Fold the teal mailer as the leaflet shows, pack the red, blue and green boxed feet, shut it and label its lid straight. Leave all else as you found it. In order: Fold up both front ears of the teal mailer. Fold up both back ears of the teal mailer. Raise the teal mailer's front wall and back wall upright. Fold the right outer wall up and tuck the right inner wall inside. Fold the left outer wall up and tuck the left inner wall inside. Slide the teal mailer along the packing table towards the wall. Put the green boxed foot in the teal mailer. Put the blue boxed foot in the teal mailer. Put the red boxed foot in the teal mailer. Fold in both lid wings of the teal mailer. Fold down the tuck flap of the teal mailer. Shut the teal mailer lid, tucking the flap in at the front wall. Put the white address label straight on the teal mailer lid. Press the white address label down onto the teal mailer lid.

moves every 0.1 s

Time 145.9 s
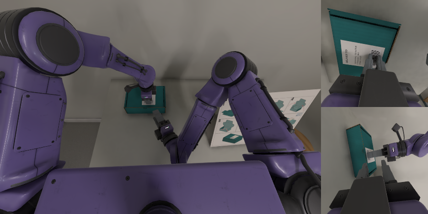C561 R492639318456519588500402521040e549567316 L481654344500600501502501400014e450535299 E498561

R500501503
hold
hold
hold
L496497499499500500503
L490489498499500500509
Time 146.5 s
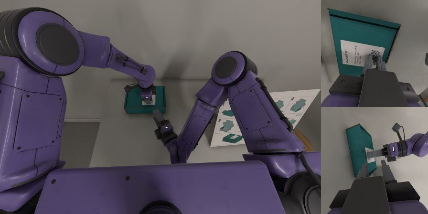C561 R492640318456519588500402521040e549567315 L481654344500600501501501400017e450535299 E498561

L474477495
L458466491499500500507
L439462485
L427463482499500500507
L422466481
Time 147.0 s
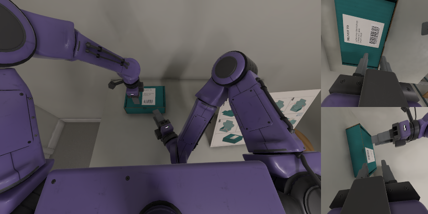C561 R492640318456519588500402521040e549567315 L467643341500600501502501400037e437524292 E498561

L424470481
L437476484
L453482487
L472489492
L486495496500500501503
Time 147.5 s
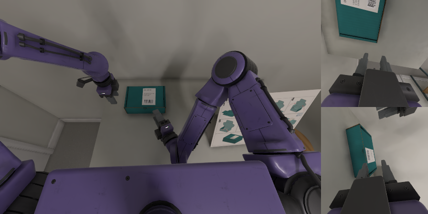C561 R492640318456519588500402521040e549567315 L441633334501600500502500400037e420516281 E498561

hold
hold
L500500500500500500500
hold
hold
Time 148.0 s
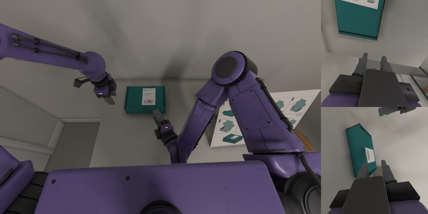C561 R492640318456519588500402521040e549567315 L439632334500600500501500400040e420516280 E498561

hold
hold
hold
hold
hold
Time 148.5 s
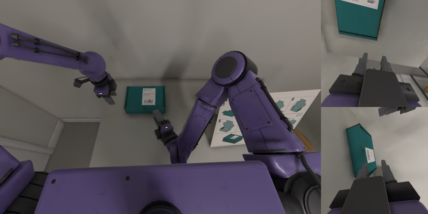C561 R492640318456519588500402521040e549567315 L439632334500600500501500400040e419516280 E498561

hold
hold
hold
hold
hold
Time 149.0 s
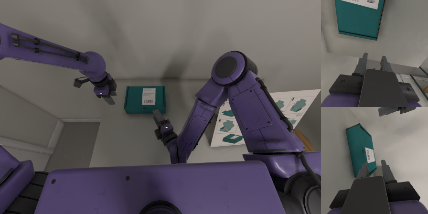C561 R492640318456519588500402521040e549567315 L439632334500600500501500400040e419516280 E498561

done
